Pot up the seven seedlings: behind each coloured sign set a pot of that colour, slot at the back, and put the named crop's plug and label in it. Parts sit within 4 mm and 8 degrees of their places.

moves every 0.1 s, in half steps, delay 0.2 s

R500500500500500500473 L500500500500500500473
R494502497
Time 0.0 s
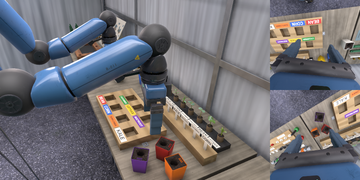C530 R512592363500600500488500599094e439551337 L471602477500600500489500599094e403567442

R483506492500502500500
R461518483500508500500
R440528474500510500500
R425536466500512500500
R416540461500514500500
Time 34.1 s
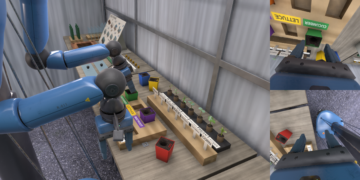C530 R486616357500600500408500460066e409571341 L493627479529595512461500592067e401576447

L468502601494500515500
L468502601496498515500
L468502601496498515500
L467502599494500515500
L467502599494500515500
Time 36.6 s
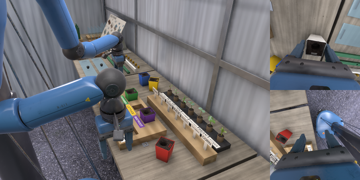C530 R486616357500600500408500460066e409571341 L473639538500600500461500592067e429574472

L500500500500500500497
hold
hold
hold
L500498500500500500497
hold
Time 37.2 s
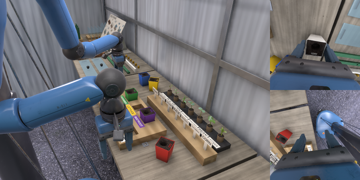C530 R486616357500600500408500460066e409571341 L473639538500600500461500592064e429574472

L500500500500500500497
hold
L498500500500500500497
hold
L500498500500500500497
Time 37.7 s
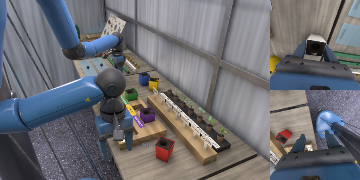C530 R486616357500600500408500460066e409571341 L473639538500600500461500592055e429574472

hold
L500490500
L500476500500500500497
L500474498
hold
L500496500
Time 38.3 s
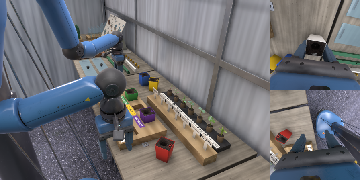C530 R486616357500600500408500460066e409571341 L473636538500600500461500592055e429574472

hold
hold
L500486498
L501470494
L503448479
L505432461
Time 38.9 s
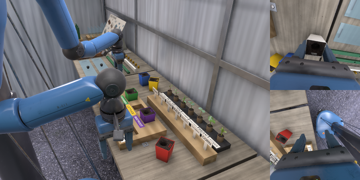C530 R486616357500600500408500460066e409571341 L474633538500600500461500592055e429575471

L509434436
L512448413
L514464399
L515480393
L515492391
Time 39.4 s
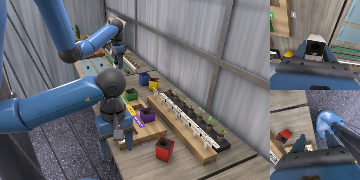C530 R486616357500600500408500460066e409571341 L476618522500600500461500592055e424577461

L515498391
L517500391
L517500391
L515500391
L515502391
